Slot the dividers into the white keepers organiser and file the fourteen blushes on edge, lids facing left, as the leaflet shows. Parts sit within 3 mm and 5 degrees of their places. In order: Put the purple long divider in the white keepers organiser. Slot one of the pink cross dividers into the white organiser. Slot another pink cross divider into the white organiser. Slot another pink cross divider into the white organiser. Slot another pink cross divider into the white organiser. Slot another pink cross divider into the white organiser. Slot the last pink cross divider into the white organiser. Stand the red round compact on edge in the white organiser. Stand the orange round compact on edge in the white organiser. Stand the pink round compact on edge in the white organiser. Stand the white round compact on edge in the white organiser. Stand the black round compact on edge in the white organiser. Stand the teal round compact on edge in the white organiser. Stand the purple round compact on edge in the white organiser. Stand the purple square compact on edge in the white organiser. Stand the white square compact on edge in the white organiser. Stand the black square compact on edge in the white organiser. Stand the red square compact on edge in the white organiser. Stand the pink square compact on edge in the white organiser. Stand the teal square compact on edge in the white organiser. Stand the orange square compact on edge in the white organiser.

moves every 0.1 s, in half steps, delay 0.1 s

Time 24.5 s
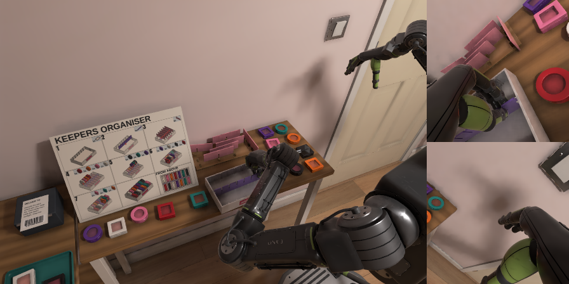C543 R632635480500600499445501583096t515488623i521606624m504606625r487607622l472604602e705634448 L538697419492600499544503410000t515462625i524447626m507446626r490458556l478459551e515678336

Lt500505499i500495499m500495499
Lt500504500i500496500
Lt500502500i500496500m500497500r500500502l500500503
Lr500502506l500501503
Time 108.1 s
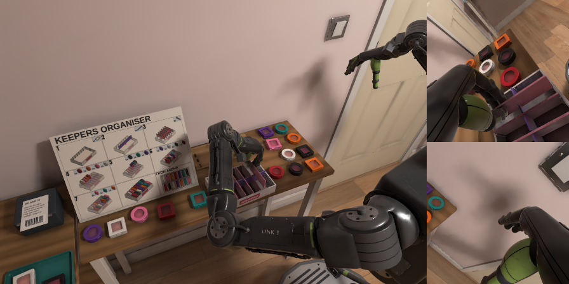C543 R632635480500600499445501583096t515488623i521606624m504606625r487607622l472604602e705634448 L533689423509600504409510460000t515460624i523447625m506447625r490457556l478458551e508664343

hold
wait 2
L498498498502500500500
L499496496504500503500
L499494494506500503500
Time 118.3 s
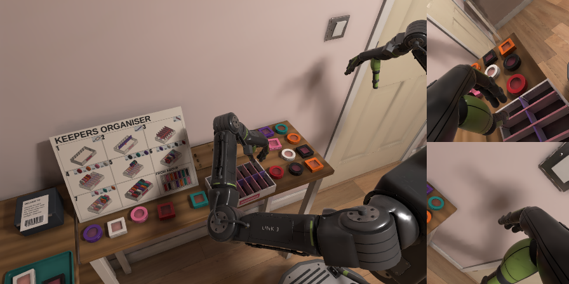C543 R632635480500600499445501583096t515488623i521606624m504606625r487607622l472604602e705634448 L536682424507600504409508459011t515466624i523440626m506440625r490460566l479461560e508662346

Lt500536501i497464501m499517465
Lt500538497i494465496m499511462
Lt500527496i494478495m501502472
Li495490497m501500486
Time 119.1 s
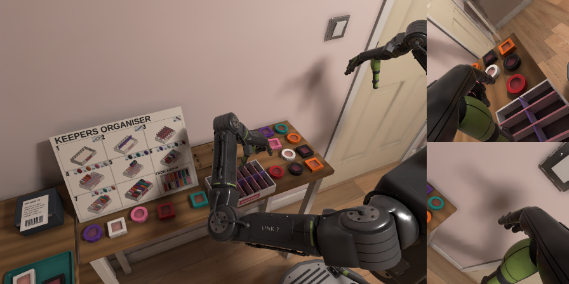C543 R632635480500600499445501583096t515488623i521606624m504606625r487607622l472604602e705634448 L536682424507600504409508459071t515512623i515395624m506457575r490460566l479461560e508662346

L504500499502496502500
L510502497505492507500t500496501i500504501
L516506498508486513500t500496501
L523510497512482516500t500493501i500506501
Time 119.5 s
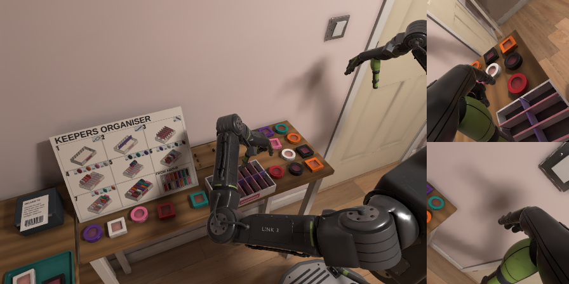C543 R632635480500600499445501583096t515488623i521606624m504606625r487607622l472604602e705634448 L537683424503600506411505455068t515510624i515398624m506456574r490460566l479461560e508663345

L529512498516478518500t500493502i500508502r500500499l500500499
L531512498515476520500t500494500i500507500r499500500l500500499
L532512500515476520500r499500500l500499500
L532514500518476518500t500491499i500503499r500500501l500500501
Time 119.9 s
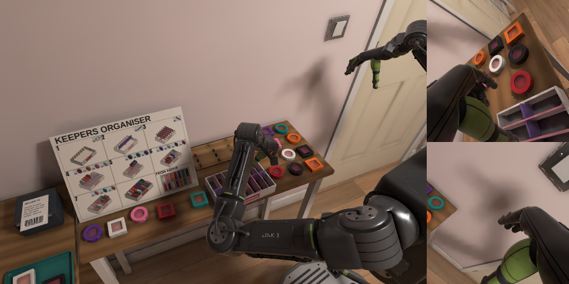C543 R632635480500600499445501583096t515488623i521606624m504606625r487607622l472604602e705634448 L543686425486598516419498441055t516501625i515407626m506456574r490460566l479461559e508666340

L532514500518476518500t499497500i499505500
L530512500515476520500t499495500
L532512500515476520500t500497500i500505500r500500499l500500499
L530514500515476520500t501492500i501508500m501500498r500500497l500500498
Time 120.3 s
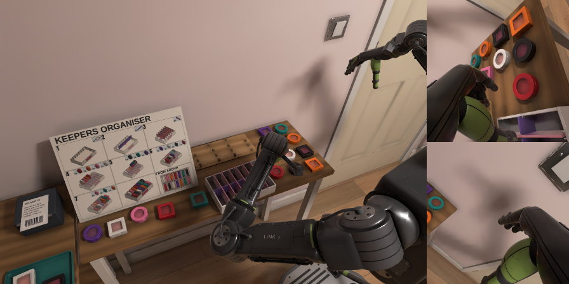C543 R632635480500600499445501583096t515488623i521606624m504606625r487607622l472604602e705634448 L549689426468592523432495427047t515496625i515412625m506456574r490460567l478461560e510670338

L530514500517476520500t500498500i500503500m501500500r500500499l501500500
L530514502517476520500t500501500i500498500r500500501
L530512502515476520500m500500501
L530512502515476520500
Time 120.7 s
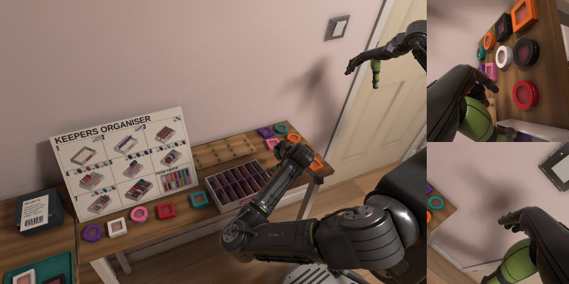C543 R632635480500600499445501583096t515488623i521606624m504606625r487607622l472604602e705634448 L555692427451583526448496415043t515493625i515414625m507456574r490460566l479461560e516677342

L528512502515478520500
L524512501514480518500
L518508500510484513500
L510504499507490509500
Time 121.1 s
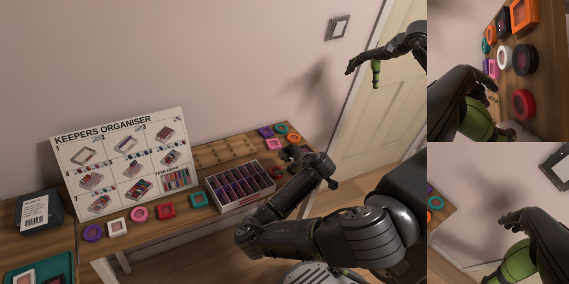C543 R632635480500600499445501583096t515488623i521606624m504606625r487607622l472604602e705634448 L561695427436573525463499407044t515494625i515413625m507456574r490460566l479461560e526683347

hold
L500498498
hold
hold
L500512498500496500500
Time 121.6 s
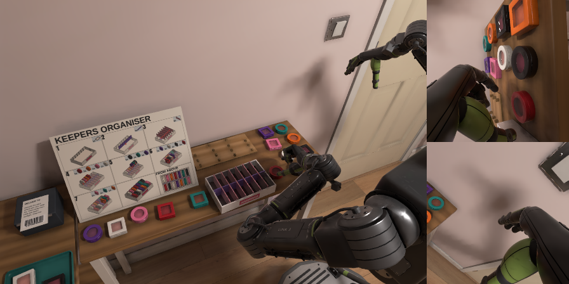C543 R632635480500600499445501583096t515488623i521606624m504606625r487607622l472604602e704634448 L561695427433571524466500406044t515494625i515413625m507456574r490460566l479461560e528684349

L500526498500494500500
L500536498500494500500
L498538498e502508488
L498532498e499504490
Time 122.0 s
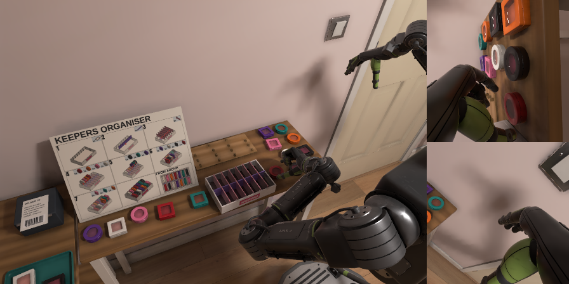C543 R632635480500600499445501583096t515488623i521606624m504606625r487607622l472604602e704634448 L561700427432571522469499405044t515494625i515413625m507456574r490460566l479461560e530686348

L498520498e499502492
L501508496
hold
L500498498
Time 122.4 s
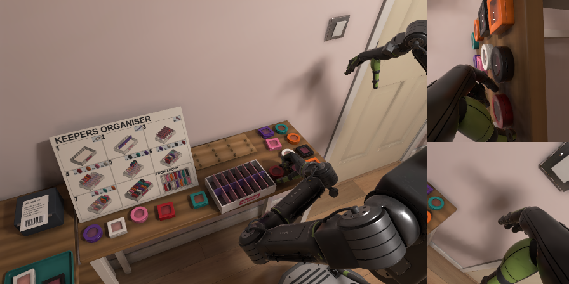C543 R632635480500600499445501583096t515488623i521606624m504606625r487607622l472604602e705634448 L561705427432570521469499405044t515494625i515413625m507456574r490460566l479461560e530687346

Lt500495500i500506500
hold
Li500505500
Lt500496500i500505500
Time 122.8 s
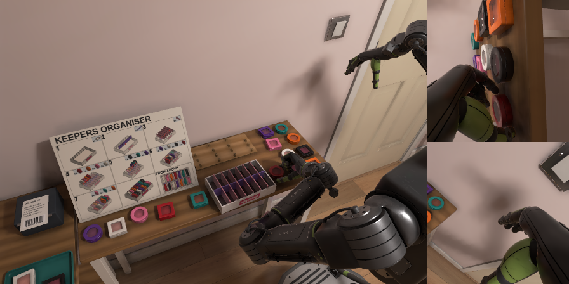C543 R632635480500600499445501583096t515488623i521606624m504606625r487607622l472604602e705634448 L561705427432571521469499405038t515490625i515418625m507456574r490460566l479461560e530687346

Li500505500
Lt500497500i500505500
Lt500497500i500505500
Lt500501500i499500500
Lt500496500i500503500r500500499l500500499
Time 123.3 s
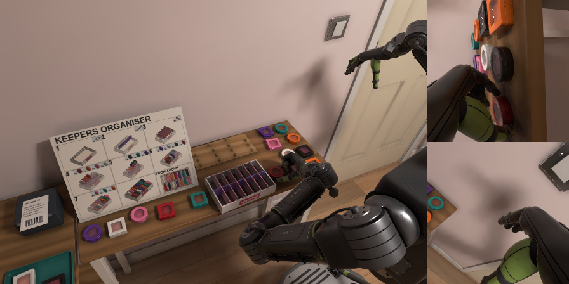C543 R632635480500600499445501583096t515488623i521606624m504606625r487607622l472604602e705634448 L561705427432571521469499405032t515487625i515423625m507456574r490460566l479461560e530687346

Lt501491499i501508499m500500497r500500497l500500498
Lt501488498i502512498l500500497
Lt500489499m500500497r500500497l501500497
Lt500488499i501513498m500500497r500500497
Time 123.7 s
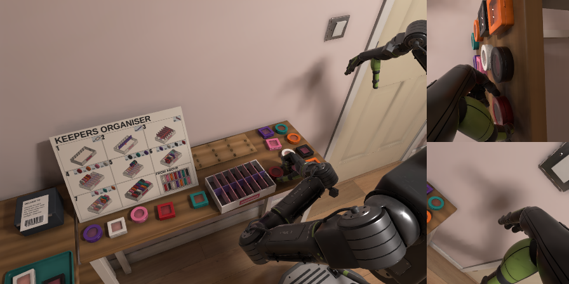C543 R632635480500600499445501583096t515488623i521606624m504606625r487607622l472604602e705634448 L561705427432571521469499405030t515485624i515424625m507456572r490460564l479461558e530687346

Lm500500497r500500497l501499497
Lm500500497r500500497
Lm500500497r500500497l500500498
L498492498t501487498i501511498m500500497r500499497l500500498
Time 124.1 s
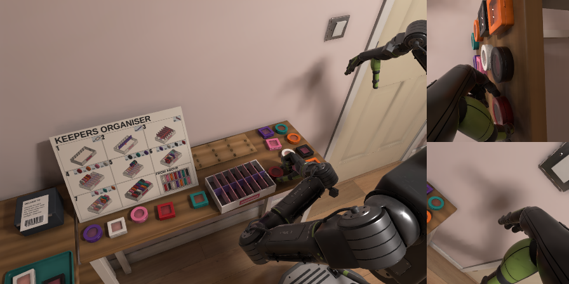C543 R632635480500600499445501583096t515488623i521606624m504606625r487607622l472604602e705634448 L561705427432571521469499405030t515486625i515425625m507456568r490460560l479460554e530687346

L498482498
L496458497502498498500m500500497r500499498l500499498
L490440497501496494500
L480442495500494484500
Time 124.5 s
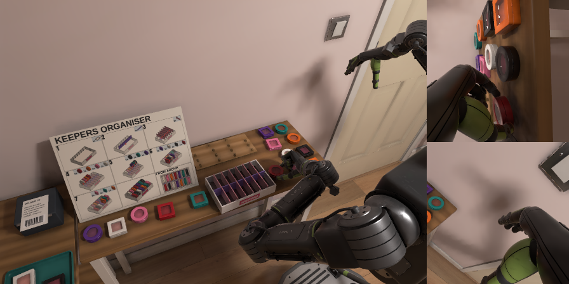C543 R632635480500600499445501583096t515488623i521606624m504606625r487607622l472604602e705634448 L561701427433571521470500405030t515485624i515425625m507456565r490459558l479460552e529686347

L474452495499488474500t501488499i501512498m500499499r499499499l500499499
L467456494500484468500
L464456495501486466500
L463456493501486466500r500498499
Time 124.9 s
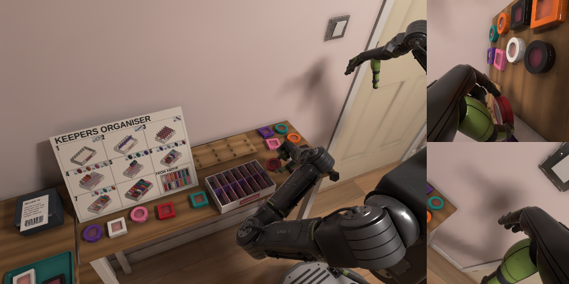C543 R632635480500600499445501583096t515488623i521606624m504606625r487607622l472604602e705634448 L556690426445582517478505403030t516485625i515425625m507455563r490458556l478459551e527684348

L463456493501484466500
L463458493501484466500
L463462493501486466500
L463466493501486466500
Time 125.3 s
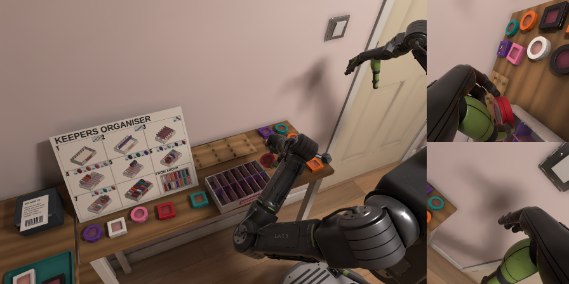C543 R632635480500600499445501583096t515488623i521606624m504606625r487607622l472604602e705634448 L549682425467594512490509401030t516485625i515425625m507455563r490457556l478459551e525683346

L463470493498484467500
L461476491498484467500
L461482491501486466500
L461488491501486466500
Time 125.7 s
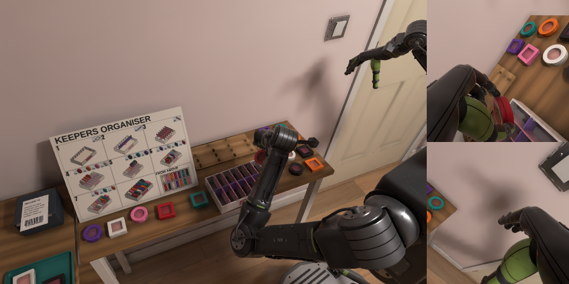C543 R632635480500600499445501583096t515488623i521606624m504606625r487607622l472604602e705634448 L542676424491599509504510401030t516485625i515425625m507455563r490457556l478459551e523682345

L461492493501484466500
L463496493501484466500
L463502491501486466500
L463506491500486468500
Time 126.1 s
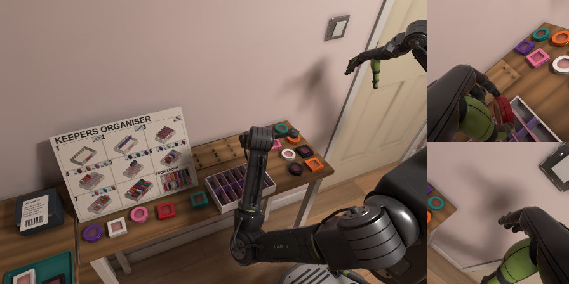C543 R632635480500600499445501583096t515488623i521606624m504606625r487607622l472604602e705634448 L534675423516598510517507402030t516485625i515425625m507455563r490457556l478459551e523683341

L463512491500486468500
L463516491501486466500
L463520491501484466500
L461520491501484466500
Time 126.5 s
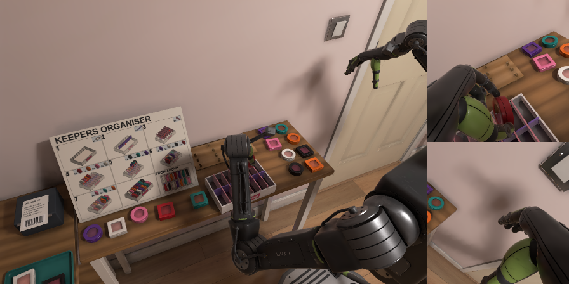C543 R632635480500600499445501583096t515488623i521606624m504606625r487607622l472604602e705634448 L527677421540591513529501404030t516485625i515425625m507455563r490457556l478459551e524686337

L463520491500486468500
L465520491500486468500
L469518492500486470500
L477512493499490478500
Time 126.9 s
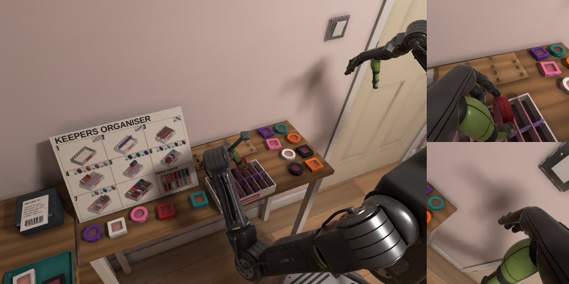C543 R632635480500600499445501583096t515488623i521606624m504606625r487607622l472604602e705634448 L520682420560578519538493408030t516485625i515425625m507455563r490457556l478459551e527689334

L485508494500494486500
Lt499488498
L498500498
hold
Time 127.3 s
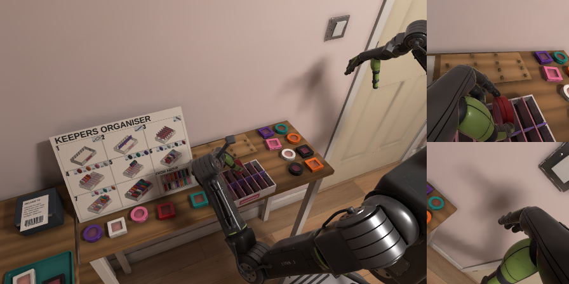C543 R632635480500600499445501583096t515488623i521606624m504606625r487607622l472604602e705634448 L517684419568570522542488410030t515485625i515425625m507455563r490457556l478459551e528690333

hold
L497500496
L495506495
L495518495500500498500t502488499
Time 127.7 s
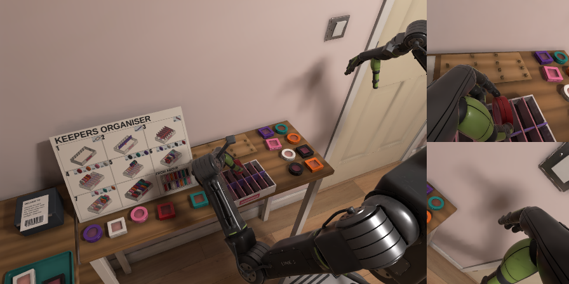C543 R632635480500600499445501583096t515488623i521606624m504606625r487607622l472604602e705634448 L517684419568570522542488410030t514485624i515425625m507455563r490457556l478459551e527690333

L497530496
L499536496
L501534496
L500524498
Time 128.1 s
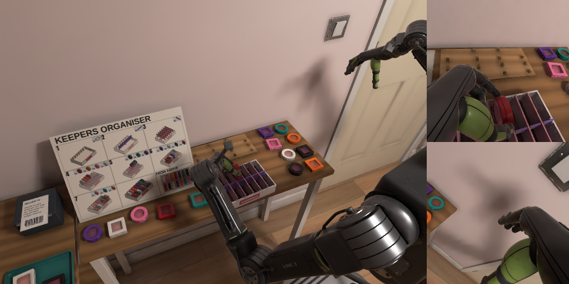C543 R632635480500600499445501583096t515488623i521606624m504606625r487607622l472604602e705634448 L516690418568570522542487410030t515485625i515425625m507455563r490457556l478459551e529691331

L500514498
hold
hold
hold
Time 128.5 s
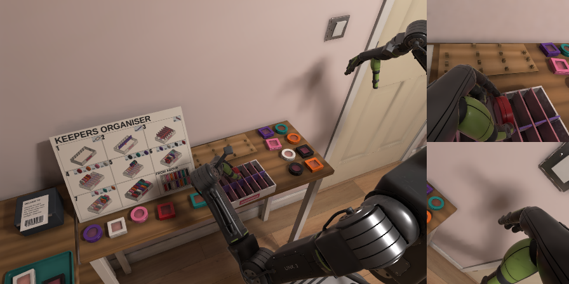C543 R632635480500600499445501583096t515488623i521606624m504606625r487607622l472604602e705634448 L516694418568570522542487410030t515485625i515425625m507455563r490457556l478459551e530692330

Lt501491499i501509499
Lt501493499i501507499r500500501
Lt501495499i501505499m500500502r500501502l500500501
Lt500496500i501504500m500501503r500501503l501501502
Lt500496500m500501504r500501503l501501503
Lt500497500i500503500m500501504r500501503l501501503
Lt500498500i500502500m500500502
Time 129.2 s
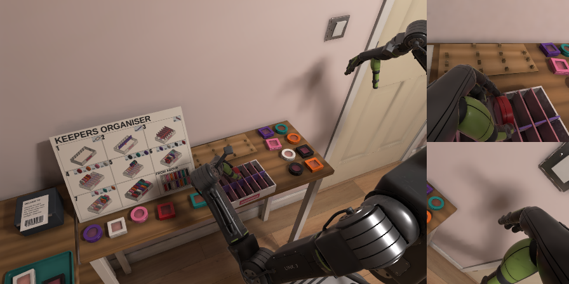C543 R632635480500600499445501583096t515488623i521606624m504606625r487607622l472604602e705634448 L516694418568570522542487410031t515486625i515424626m507456566r490458559l479460553e530692330

Lt500499500i500501500m500500499r500500499l500500499
Lt500501500i500499500m500500497
Lt500503500i500497500m500500498
Li500494500m500500501r500500501l500500501
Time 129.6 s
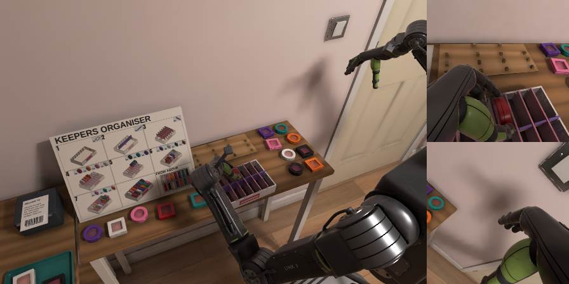C543 R632635480500600499445501583096t515488623i521606624m504606625r487607622l472604602e705634448 L516694418568570522542487410031t515486625i515424626m507456566r490458559l478460553e530692330

Lt500502500m500500505r500501504
Lm500500506r500501505
Lm500500506r500501505l500500502
Lr500501503
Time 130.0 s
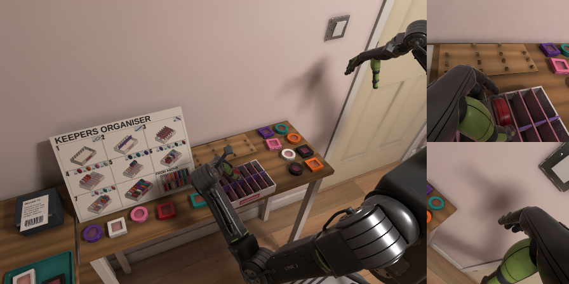C543 R632635480500600499445501583096t515488623i521606624m504606625r487607622l472604602e705634448 L516694418568570522542487410036t515489625i515419626m507456571r490459563l478460554e530692330

Lt500499500r500500502
Lm500500501l500500502
Lr500500501
hold
Ll500500502
L499498494l501501502
L499498492t500496500i500505500l501501502
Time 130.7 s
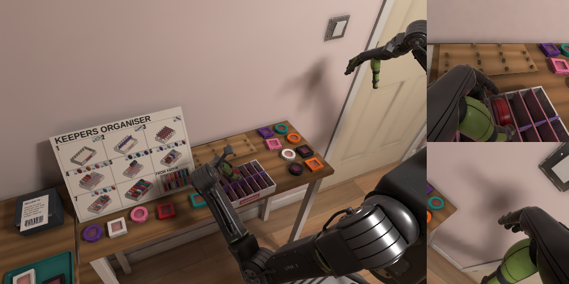C543 R632635480500600499445501583096t515488623i521606624m504606625r487607622l472604602e705634448 L516694418568570522542487410036t515488625i515418626m507456574r490460566l478460558e530692330

L499498492t500495500
Li500505500
Lt500496500i500506500
Lt500496500i500506500
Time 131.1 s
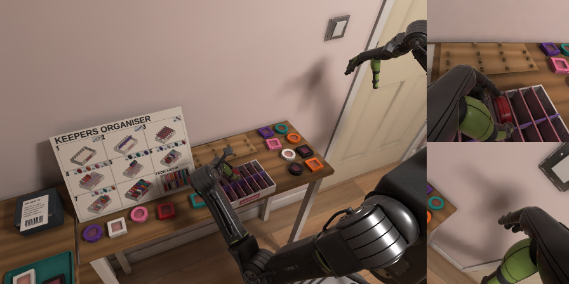C543 R632635480500600499445501583096t515488623i521606624m504606625r487607622l472604602e705634448 L516694417568570522542488410029t515484625i515424626m507456574r490460566l479461560e530692329

Lt500496500i500501500
Lt500495500
Lt500499499i500504499
Lt499498499i500509498m500500498r500500498l500500498
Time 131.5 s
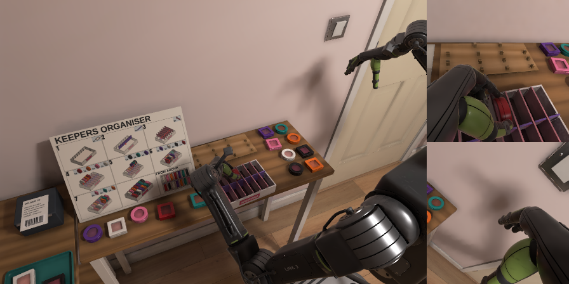C543 R632635480500600499445501583096t515488623i521606624m504606625r487607622l472604602e705634448 L516694417568570522542488410024t516480625i515425626m507456574r490460566l479461560e530692329

Lm500500497r500500497
Lt500496500i501506500m500500497l500500497
Lm500500497r500500497
Lr500499498l500499498
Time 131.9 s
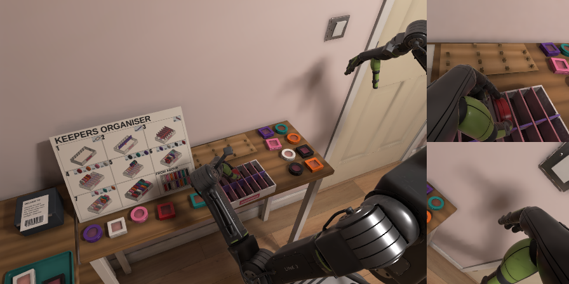C543 R632635480500600499445501583096t515488623i521606624m504606625r487607622l472604602e705634448 L515694417568570522542488410023t515481624i515429626m507456571r490460563l479461557e530692329

Li500505499m500500498
L502498498t500496499i500506498r500499498l500499499
L502496500t500495499m500500498l500500499
L504496501l500500498
L504498503i500506499r499499499
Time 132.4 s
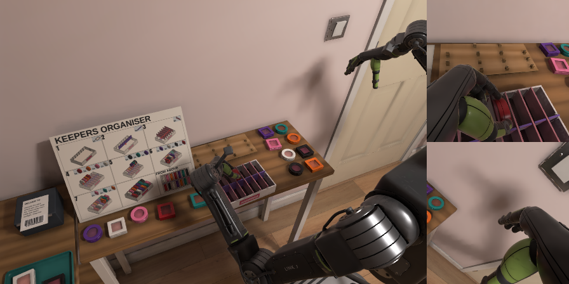C543 R632635480500600499445501583096t515488623i521606624m504606625r487607622l472604602e705634448 L516693418568570522542487410021t516479624i515430625m507456568r490459560l478460555e530692329

Lm500500499
hold
Lr500500499
Li501504500
